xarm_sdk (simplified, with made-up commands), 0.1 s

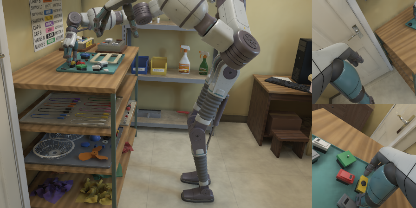R 826 62 893, 0 0 -100, 9 100 0, 37, tips 21 19 153, 21 97 155, 9 55 93. L 459 576 1143, 0 0 -100, -100 0 0, 119, tips 21 14 152, 30 -130 154, 6 -130 154. Base. Camera 250 1750 1308, 4 -93 -36, -100 -6 4
right.set_servo_cartesian([826.1, 61.6, 892.8, 179.8, -0.3, 174.8])
right.set_gripper_position(261)
right.move_thumb(20.9, 18.7, 153.2)
right.move_index(21.3, 96.6, 154.9)
right.move_middle(8.9, 54.6, 93.1)
left.set_servo_cartesian([459.4, 575.5, 1142.6, 179.9, 0.2, -90.0])
left.set_gripper_position(850)
left.move_thumb(21.4, 13.5, 151.9)
left.move_index(29.9, -129.6, 153.6)
left.move_middle(5.8, -130.1, 154.5)
base.move(0.0, 0.0, 0.0)

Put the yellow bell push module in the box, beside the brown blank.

right.set_servo_cartesian([826.0, 62.5, 888.8, 180.3, 0.0, 174.8])
right.move_thumb(20.9, 18.8, 153.2)
right.move_index(21.2, 96.4, 154.9)
right.move_middle(8.9, 54.7, 92.3)
left.set_servo_cartesian([459.4, 575.6, 1142.5, 179.8, 0.2, -90.0])
